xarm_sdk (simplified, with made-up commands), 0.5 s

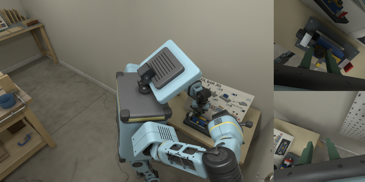R 459 -259 324, 63 -14 -77, -23 -97 -1, 34. L 425 90 106, 0 0 -100, 90 -44 0, 33. Base. Camera -102 -642 1125, 8 72 -69, 99 -15 -5
right.set_servo_cartesian([459.3, -259.4, 324.5, -179.3, -40.0, -14.0])
right.set_gripper_position(265)
left.set_servo_cartesian([424.5, 89.9, 106.3, -179.8, 0.1, 64.0])
left.set_gripper_position(253)
base.move(0.0, 0.0, 0.0)

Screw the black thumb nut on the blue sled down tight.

right.set_servo_cartesian([459.4, -259.5, 324.3, -179.3, -40.0, -14.0])
left.set_servo_cartesian([424.4, 89.1, 107.2, -179.8, 0.0, 81.9])
left.set_gripper_position(98)
base.move(-0.1, 0.0, 0.0)
